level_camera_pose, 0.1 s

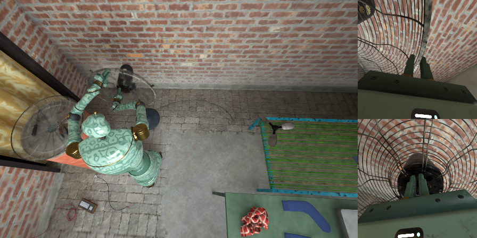R -655 1303 917, 4 -4 100, 72 -69 -6, 9. L -633 1010 891, 39 -1 92, -4 -100 1, 16. Base. Camera 2359, -4 91 40, 100 4 0
R336826479504496600572431494009 L342752473539499592496400501016 B500500500

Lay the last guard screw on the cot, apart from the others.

R336826480504496600535406495000 L342752473538498592497400499000
